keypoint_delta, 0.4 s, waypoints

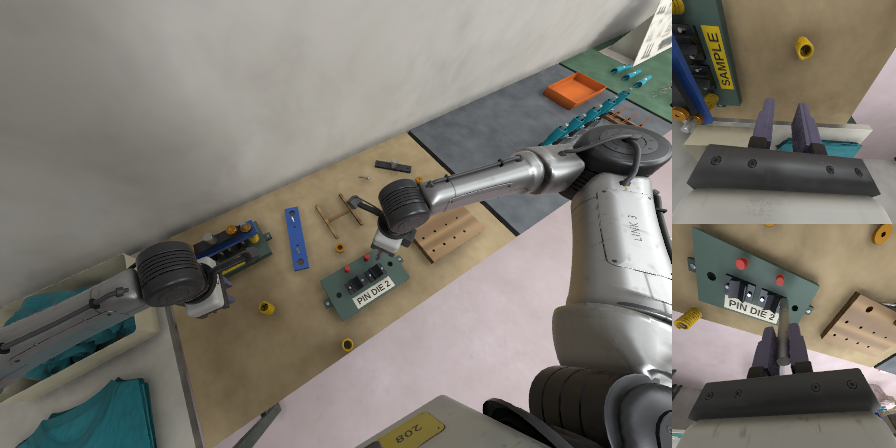R 120 511 213, 0 100 1, 45 -1 89, 15. L -245 502 89, 0 100 0, 41 0 -91, 25. Base. Head -24 62. Camera 697, 0 89 46, 100 0 0

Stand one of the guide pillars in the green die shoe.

R411513424498499520499499480 L500500500 B500500500
